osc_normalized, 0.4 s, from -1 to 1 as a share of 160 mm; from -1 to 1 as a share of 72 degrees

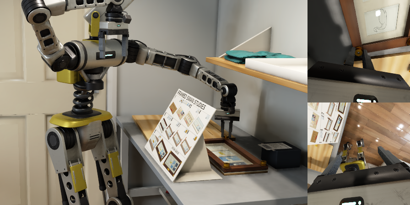R 304 -157 435, 0 0 -100, 0 -100 0, 110. L 506 386 48, 1 0 -100, -89 -46 -1, 22. Base. Camera 1465 -1404 600, -60 77 -20, 79 62 3

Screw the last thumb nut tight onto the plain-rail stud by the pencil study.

[0.000, 0.000, 0.000, 0.000, 0.000, 0.000, -1.00, -0.003, 0.006, 0.000, -0.001, -0.002, -0.234, 0.77, 0.000, 0.000, 0.000]
